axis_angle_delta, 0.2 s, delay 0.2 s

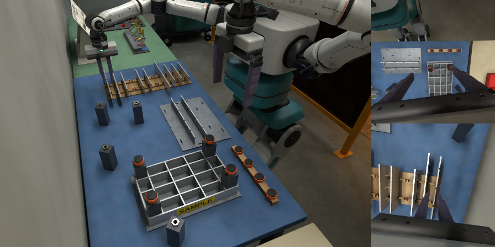R 586 -386 76, -1 1 -100, 99 -14 -1, 24. L 373 235 299, 0 0 -100, 0 100 0, 128. Base. Camera 777 705 687, -37 -67 -64, -87 48 0

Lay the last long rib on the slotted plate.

right position: 0.5 -0.7 -3.0; rotation: -0.72 -0.69 0.11 0.6
base: 0.0 0.0 0.0
